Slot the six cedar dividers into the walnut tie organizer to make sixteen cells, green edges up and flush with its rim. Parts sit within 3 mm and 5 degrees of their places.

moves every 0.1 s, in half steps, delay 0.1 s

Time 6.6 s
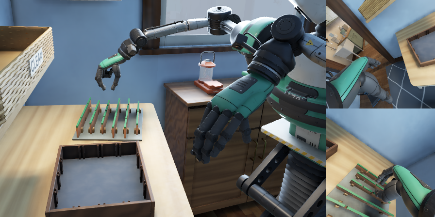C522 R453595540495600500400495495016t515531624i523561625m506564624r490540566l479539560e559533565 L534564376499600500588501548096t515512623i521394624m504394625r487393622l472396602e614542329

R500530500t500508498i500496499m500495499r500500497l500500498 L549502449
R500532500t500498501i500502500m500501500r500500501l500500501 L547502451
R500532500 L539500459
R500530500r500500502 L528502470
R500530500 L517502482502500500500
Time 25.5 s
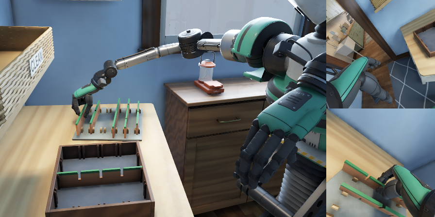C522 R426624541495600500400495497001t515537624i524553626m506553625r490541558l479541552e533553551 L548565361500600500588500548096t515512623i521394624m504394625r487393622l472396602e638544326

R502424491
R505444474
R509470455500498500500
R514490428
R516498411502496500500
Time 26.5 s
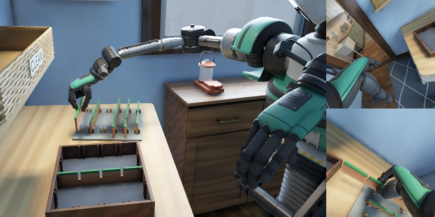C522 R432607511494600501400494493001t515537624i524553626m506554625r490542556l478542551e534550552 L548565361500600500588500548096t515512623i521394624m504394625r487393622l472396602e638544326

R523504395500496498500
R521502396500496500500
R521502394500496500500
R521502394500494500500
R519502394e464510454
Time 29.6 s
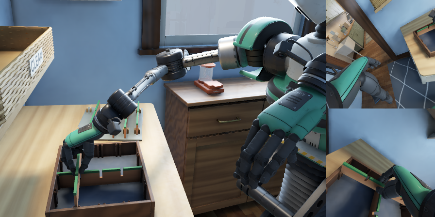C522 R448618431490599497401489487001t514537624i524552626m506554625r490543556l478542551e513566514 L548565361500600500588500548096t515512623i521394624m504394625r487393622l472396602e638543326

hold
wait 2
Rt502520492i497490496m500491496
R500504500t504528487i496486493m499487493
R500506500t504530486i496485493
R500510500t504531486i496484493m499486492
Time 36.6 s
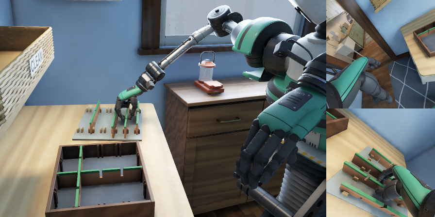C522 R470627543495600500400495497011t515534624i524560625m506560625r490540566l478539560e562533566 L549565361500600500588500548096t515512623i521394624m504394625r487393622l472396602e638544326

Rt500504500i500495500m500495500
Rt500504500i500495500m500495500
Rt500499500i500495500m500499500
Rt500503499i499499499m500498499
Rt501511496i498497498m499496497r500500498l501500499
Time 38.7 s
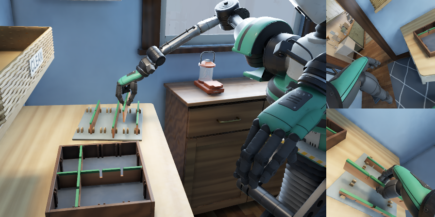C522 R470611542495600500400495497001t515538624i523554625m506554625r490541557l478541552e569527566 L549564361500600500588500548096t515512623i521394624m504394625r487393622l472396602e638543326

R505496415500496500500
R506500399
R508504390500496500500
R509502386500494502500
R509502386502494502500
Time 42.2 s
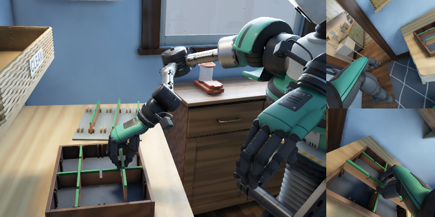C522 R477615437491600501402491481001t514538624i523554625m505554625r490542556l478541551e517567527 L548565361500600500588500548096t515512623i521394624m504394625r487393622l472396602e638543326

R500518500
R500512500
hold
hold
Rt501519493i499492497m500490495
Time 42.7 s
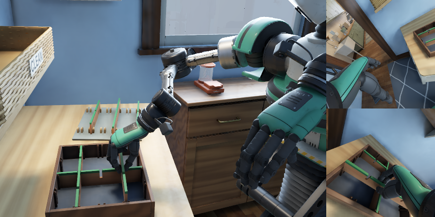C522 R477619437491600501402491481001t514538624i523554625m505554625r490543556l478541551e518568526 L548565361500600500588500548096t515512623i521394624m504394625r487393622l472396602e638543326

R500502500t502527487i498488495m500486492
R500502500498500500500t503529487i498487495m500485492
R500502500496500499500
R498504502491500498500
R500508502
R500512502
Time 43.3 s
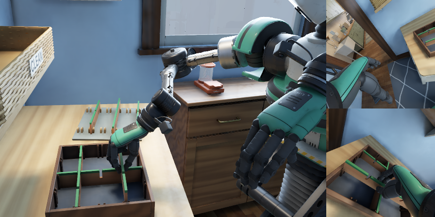C522 R477619437491600498402491481000t514539624i524554625m504554625r490543556l478541551e518568528 L548565361500600500588500548096t515512623i521394624m504394625r487393622l472396602e638543326

R500514500
R500514500
R500514500
R500514500
R500514500
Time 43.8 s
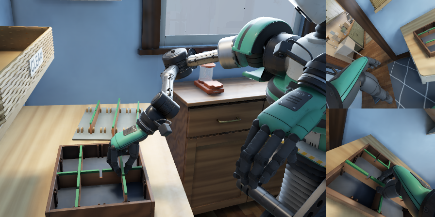C522 R477622437492600497402491481000t514539624i524554625m504554625r490543556l478541551e519568528 L548565361500600500588500548096t515512623i521394624m504394625r487393622l472396602e638543326

R500514500
R500514500
R500514500
R500514500
R500514500
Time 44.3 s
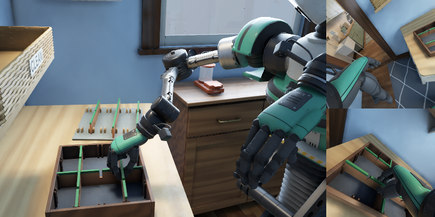C522 R477625437492600497402491481000t514539624i524554625m504554625r490543556l478541551e519570528 L549565361500600500588500548096t515512623i521394624m504394625r487393622l472396602e638543326

R500514500
R500514500e496492501
R500514500
Ri496487494
hold
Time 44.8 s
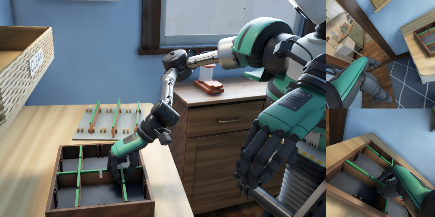C522 R477628437492600497402491481000t514539624i524554625m504554625r490543556l478541551e519570527 L549565361500600500588500548096t515512623i521394624m504394625r487393622l472396602e638544326

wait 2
Rt503527488
Rt501513495i499494497m501493496
R500502500t500499500i500501500m500499500
R500500500m500501500
R500498500t500499500i500502500m499502500
R500488500t500499500i500502500m499502500
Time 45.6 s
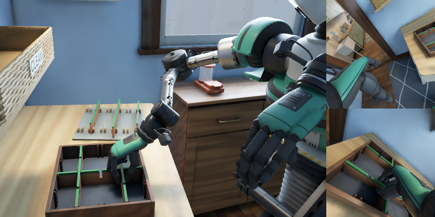C522 R477628437492600497402491481004t514536624i522555625m505555625r490543556l478541551e519570527 L548565361500600500588500548096t515512623i521394624m504394625r487393622l472396602e638544326

R500474500t500497500i500503500m499503500
R500446500t501494500i500506500m501506500r500499504l501498502
R501428504t501495500i501506500m502506500l501498505
R500436512t501497500r500497504l500499504
R501460526m501502500r500499505l500501504
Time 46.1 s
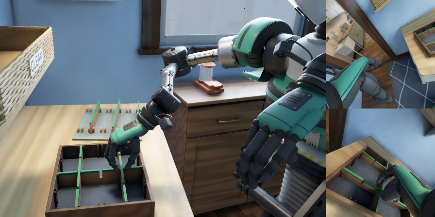C522 R477616437492600497402491481016t514531624i523562625m505562625r490542560l479539554e518567528 L548565361500600500588500548096t515512623i521394624m504394625r487393622l472396602e638544326

R502484549r500499505l500500504
R501496571500504500500r500500504l501499504
R503502591
R503502604502504498500r500500501
R504502609502506498500
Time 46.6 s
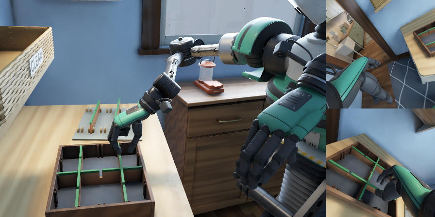C522 R478612454491600497402491483017t515530624i523563625m506563625r490540565l479539559e524560541 L548565361500600500588500548096t515512623i521394624m504394625r487393622l472396602e638544326

R502504610
R504504609500504498500
R502504610500506498500
R504502609502506498500
R502502610502504498500e583440538
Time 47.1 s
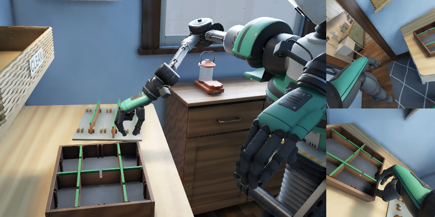C522 R479612483493600498401492488017t515530624i523563625m506563625r490540566l479539559e542544559 L549565361500600500588500548096t515512623i521394624m504394625r487393622l472396602e638544326

R502502610500504498500
R502502610500506500500
R504504609502506500500
R502504610502506498500
R502506610
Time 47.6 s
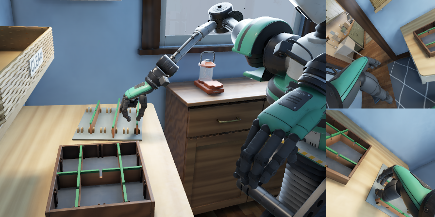C522 R480612511493600499401493492017t515530624i523563625m506563625r490540566l479539559e562530565 L549565361500600500588500548096t515512623i521394624m504394625r487393622l472396602e638543326

R502508610500504500500
R502512606500506500500
R502518600
R503522583500504498500
R503522563
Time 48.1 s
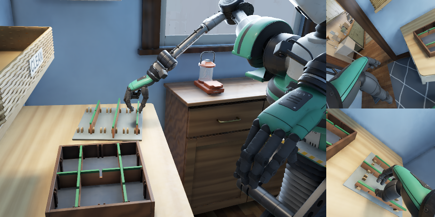C522 R480614538494600499400494495017t515530624i523563625m506563625r490540566l479539559e572521565 L549564361500600500588500548096t515512623i521394624m504394625r487393622l472396602e638543326

R502514538502502500500
R502510518
R501506506
R500504500500502500500
hold
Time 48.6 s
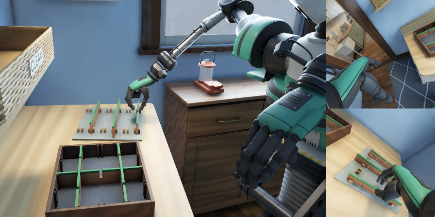C522 R481616545495600500400495496017t515530624i523563625m506563625r490540566l479539559e571519564 L549565361500600500588500548096t515512623i521394624m504394625r487393622l472396602e638543326

hold
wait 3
R502506498
hold
hold
hold
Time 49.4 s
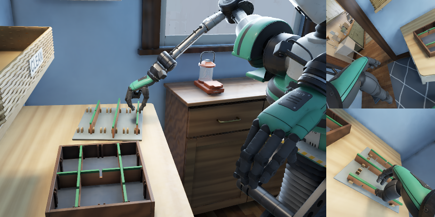C522 R481617545495600500400495497017t515530624i523563625m506563625r490540566l479539559e572520564 L548565361500600500588500548096t515512623i521394624m504394625r487393622l472396602e638543326

R500514500
R500526502
R500538500
R500542500
R500538500
R502530500t500503500i500498500m501497500
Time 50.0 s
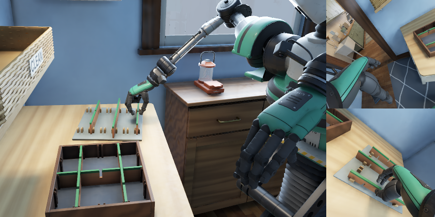C522 R480623545495600500400495497017t515530624i523563625m506563625r490540566l479539559e570525566 L548565361500600500588500548096t515512623i521394624m504394625r487393622l472396602e638543326

R502522498t500505500i500496500m501495500
R502516498i500496500m500495500
R500510500t500505500i500496500m500495500
Rt500505500i500496500m500495500
Ri500496500m500495500
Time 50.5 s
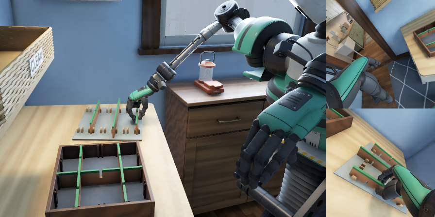C522 R481627545495600500400495497009t515535624i523559625m506558625r490540566l479539559e569529567 L549565361500600500588500548096t515512623i521394624m504394625r487393622l472396602e638543326

Rt500499500i500495500m500494500
Ri500495500m500499499
Rt500502499m500498499
Rt501512497i499498499m499497498
Rt502518495i499497498m499494498r500500497l500500498
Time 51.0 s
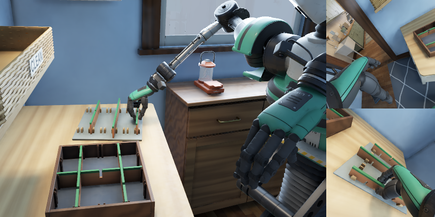C522 R480627545495600500400495497004t515534625i524553626m507554625r490540566l479539559e569529567 L548565361500600500588500548096t515512623i521394624m504394625r487393622l472396602e638543326

Rt502521493i498494497m499492496l501500497
Rt502519493i498492496m499491495r500500497
Ri498491496m499490495r500500497l501501497
Rr500500497
Rl500500498
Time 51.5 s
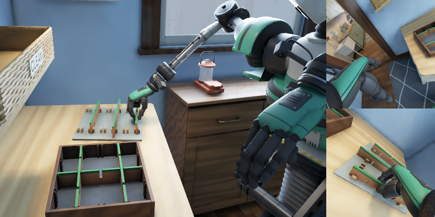C522 R481628545495600500400495497001t514538625i523554625m506554626r490540562l479539556e569529567 L549565361500600500588500548096t515512623i521394624m504394625r487393622l472396602e638543326

Rr500501497l500500498
R500496500
R500486500
R502460500r500501498l500501498e516460490
R502438500
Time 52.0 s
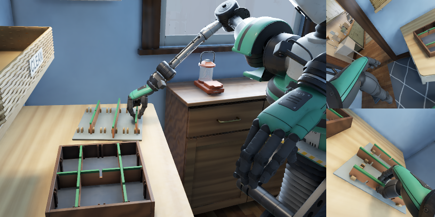C522 R480627545495600500400495497001t514538625i523554625m506554626r490541559l479540553e570527566 L548565361500600500588500548096t515512623i521394624m504394625r487393622l472396602e638543326

R504424497500498500500
R502426489500496500500r499501499l500501499
R498448472500490500500
R497474454500482500500
R496494433498472500500
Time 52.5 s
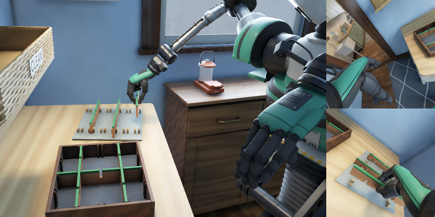C522 R481609544494600500400495495001t515538624i523554625m506554626r490542557l478541551e572512561 L549564361500600500588500548096t515512623i521394624m504394625r487393622l472396602e638544326

R495502419498466500500
R495504407500464500500
R493504399500462500500e462490483
R495504397498460502500e471514500
R493504399498460502500
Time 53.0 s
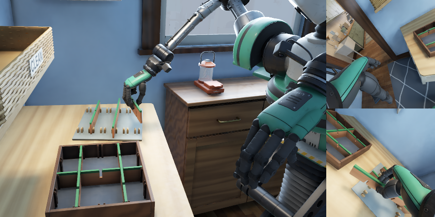C522 R479607525495600499405495469001t515538624i523554625m506554626r490542556l478541551e563508556 L548565361500600500588500548096t515512623i521394624m504394625r487393622l472396602e638544326

R493504399500460502500
R493504397500460500500
R493502397498460500500
R491502400498460502500
R491502400498458502500t501518494r500501499
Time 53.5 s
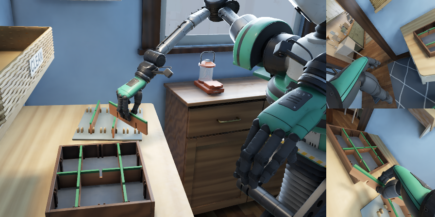C522 R477607499495600497422494438001t515538624i523554625m506554626r490542556l478541551e554520559 L549564361500600500588500548096t515512623i521394624m504394625r487393622l472396602e638544326

R491502400498460502500
R491500400498460502500
R492500402500460502500
R492500402500460502500
R490500402498460502500
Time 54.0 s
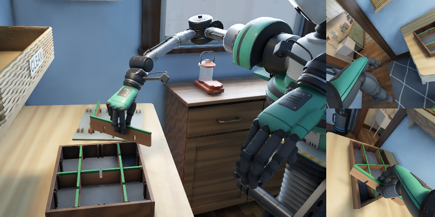C522 R474607471496600495453493412001t514538625i523554625m506554626r490543556l478541551e540544557 L548564361500600500588500548096t515512623i521394624m504394625r487393622l472396602e638544326

R490500402498460502500
R492500402498460502500
R491500400500462502500
R491500400500462502500
R492504404498462502500
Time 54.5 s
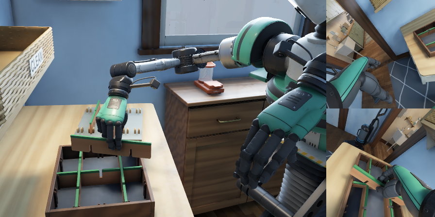C522 R472607445498600493486493401001t514538625i523554625m506554626r490543556l478541551e526570538 L548565361500600500588500548096t515512623i521394624m504394625r487393622l472396602e638544326

R492508412498464502500
R493516426500470502500
R496522444500478502500
R497520466498486502500
R499514484
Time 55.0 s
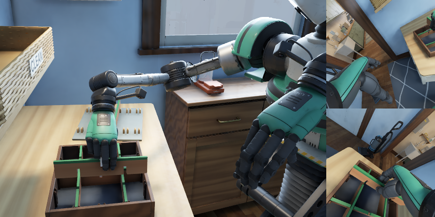C522 R471610424499600493516493401001t514538625i523554625m506554626r490543556l478541551e517577514 L548565361500600500588500548096t515512623i521394624m504394625r487393622l472396602e638544326

hold
R500504500500500500500
hold
hold
hold
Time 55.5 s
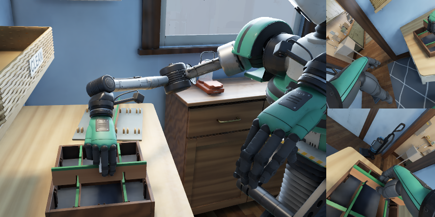C522 R470612422499600492519493402001t514538625i523554625m506554626r490543556l478541551e516578512 L548565361500600500588500548096t515512623i521394624m504394625r487393622l472396602e638544326

hold
R500500502
R498500502
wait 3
R500510502502500500500
R503520504t500518493i498492497
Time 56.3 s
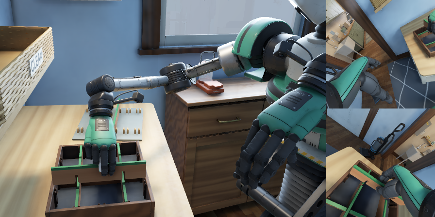C522 R470611422499600492518493402001t514538625i523554625m506554626r490543556l478541551e516577512 L548565361500600500588500548096t515512623i521394624m504394625r487393622l472396602e638544326

R502524502
R500520502
R500516500
R500516500
R500518500
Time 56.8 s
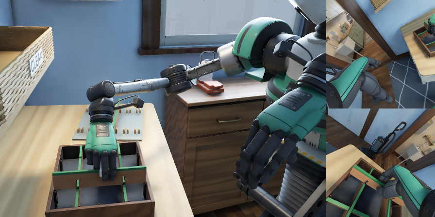C522 R470616423499600493518494402001t514538625i523554625m506554626r490543556l478541551e517579512 L548565361500600500588500548096t515512623i521394624m504394625r487393622l472396602e638544326

R500518500
R500512500
hold
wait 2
R500504500t502526488i498488494m500487493
R500504500500498500500t503531485i497486493m499485492
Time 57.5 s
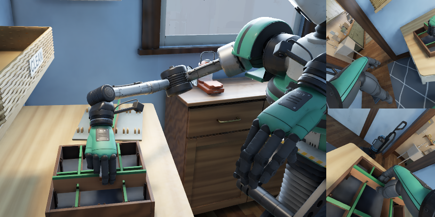C522 R470619423499600493518494402001t514538625i523554625m506554626r490543556l478541551e518580512 L548565361500600500588500548096t515512623i521394624m504394625r487393622l472396602e638544326

R502508500
R500510500i497486494m496486493
R500514500
R500514500
R500514500
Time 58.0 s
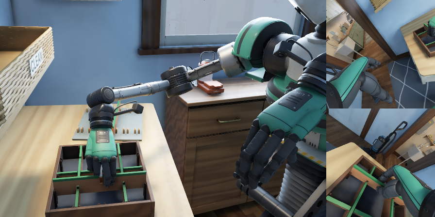C522 R470620423499600493519494402000t514539624i522554625m509553626r490543556l478541551e518580511 L548565361500600500588500548096t515512623i521394624m504394625r487393622l472396602e638544326

R500514500
R500514500m496485492
R500514500
R500512500
R500514500m501484491
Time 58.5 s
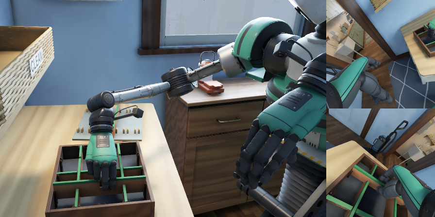C522 R471624423499600493519494402000t513539624i522554625m503554626r490543556l478541551e518581511 L548565361500600500588500548096t515512623i521394624m504394625r487393622l472396602e638544326

R498514500
R498516500
R500514500
R502514500
R502514500
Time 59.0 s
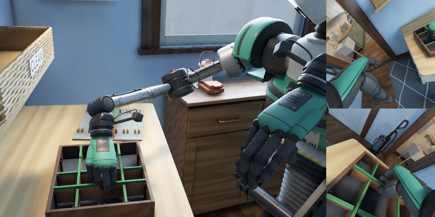C522 R470627423499600493519494402000t514539624i522554625m509553626r490543556l478541551e519582511 L548565361500600500588500548096t515512623i521394624m504394625r487393622l472396602e638544326

R500512500
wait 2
R500502500t503524490i499490496m496487493
R500500500t501508497i500496498m498496498
Rt500499500i500501500m500501500
R500496500t500499500i499501500m501501500
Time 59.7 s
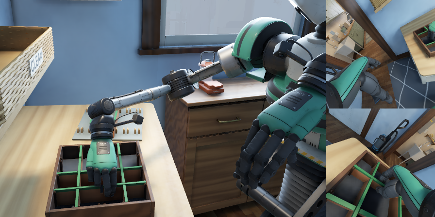C522 R470628423499600493519494402001t514538624i522554625m508554626r490543556l478541551e519583510 L548565361500600500588500548096t515512623i521394624m504394625r487393622l472396602e638544326

R500486500t500499500i499502500m501502500
R500472500t500499500i499502500m501502500
R500448500t500495499i500506500m500506499r500499501l500499501
R498428502500502498500t501493499i501507500m499508499r500499502l501498503e484466511
R496434511500504498500t501495500r500498506l501498505
